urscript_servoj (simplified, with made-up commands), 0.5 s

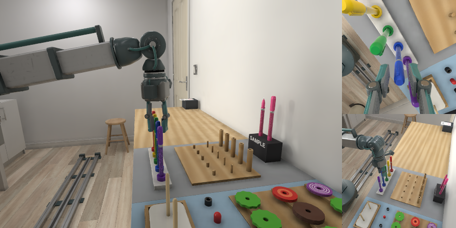R joints 4 100 120 120 1 -98 113, 744 -48 978, 3 1 -100, 89 -46 2, 30. Torso joints 596. Base. Camera 701 -599 1141, 15 96 -22, 99 -15 -2
servoj([0.0735, 1.7421, 0.120, 0.120, 0.0111, -1.7171, 1.9789])
rq_move(174)
set_torso([0.596])
set_base([0.000, 0.000, 0.0000])

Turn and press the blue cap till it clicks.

servoj([0.0697, 1.7396, 0.122, 0.123, 0.0000, -1.7384, 1.9635])
rq_move(254)
